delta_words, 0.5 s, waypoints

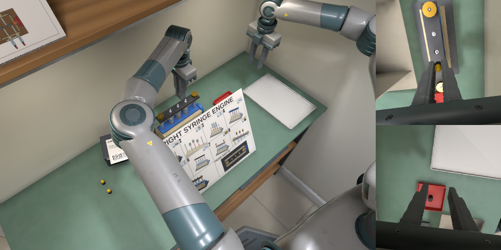R 287 758 830, 0 100 0, 64 0 -77, 38. L -30 762 658, 0 100 -1, -65 1 76, 12. Base. Camera 977, 0 83 56, 100 0 0

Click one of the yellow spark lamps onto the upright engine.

R right 0 L right 22 down 1 away 15 tipaway 1 close 12 B500500500
